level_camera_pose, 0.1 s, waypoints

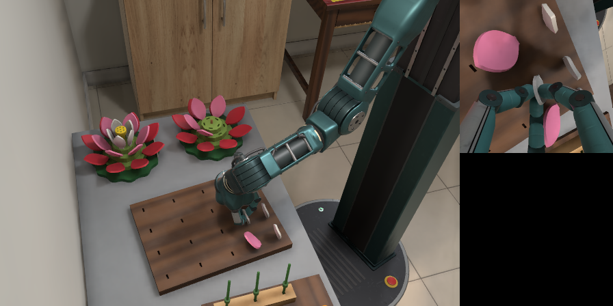R 67 984 695, 22 97 9, 78 -12 -61, 5, tips 0 -10 152, 10 6 152, -10 5 151. Base. Camera 1057, 2 74 68, 100 -3 0
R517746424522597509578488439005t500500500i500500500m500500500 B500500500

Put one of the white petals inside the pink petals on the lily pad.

R517746424524597510578487439000t500504498i495497498m504498498
